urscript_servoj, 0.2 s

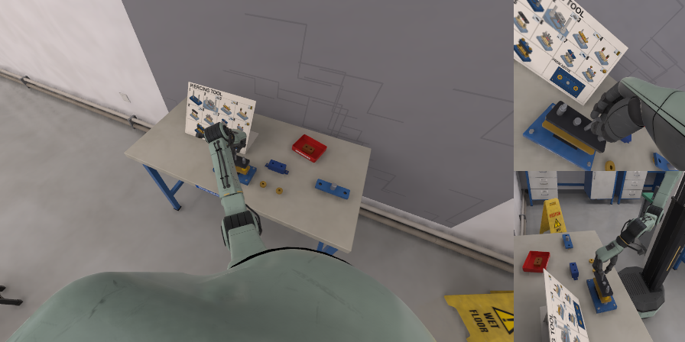R joints -46 32 76 -24 -78 40, 613 448 972, 2 1 -100, 100 7 2, 5, tips 19 44 148, 31 67 150, 8 70 150, -13 52 67. Torso joints 742. Base. Camera 94 36 1713, 51 29 -81, 49 -87 0
servoj([-0.7975, 0.5601, 1.3182, -0.4256, -1.3668, 0.7049])
rq_move(243)
set_thumb([0.019, 0.044, 0.148])
set_index([0.031, 0.067, 0.150])
set_middle([0.008, 0.070, 0.150])
set_ring([-0.013, 0.052, 0.067])
set_torso([0.742])
set_base([0.000, 0.000, 0.0000])

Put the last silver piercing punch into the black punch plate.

servoj([-0.7978, 0.5518, 1.2844, -0.4302, -1.3274, 0.7242])
rq_move(255)
set_thumb([0.021, 0.060, 0.143])
set_index([0.029, 0.059, 0.147])
set_middle([0.008, 0.062, 0.146])
set_base([0.000, 0.000, -0.0001])
